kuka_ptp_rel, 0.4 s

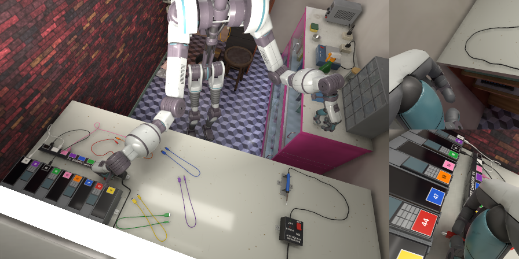R joints 48 9 42 68 -57 -91 79, 626 -733 57, 11 -8 -99, -59 -81 0, 0, tips 24 46 133, 27 70 136, 9 56 79. L joints 24 31 10 113 21 -97 18, 621 482 202, 0 1 -100, -94 -34 -1, 2, tips 24 -42 133, 27 -75 135, 9 -54 93. Torso joints 567. Base. Camera 1010 -382 1102, -48 15 -86, 22 97 5

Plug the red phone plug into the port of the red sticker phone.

R: PTP_REL {A1 0.19, A2 0.19, A3 -0.01, A4 -0.44, A5 -0.09, A6 -0.11, A7 0.01}
L: PTP_REL {A1 0.04, A2 -0.01, A3 -0.05, A4 -0.01, A5 -0.04, A6 -0.02, A7 0.02}
L: GRIP(2.6)
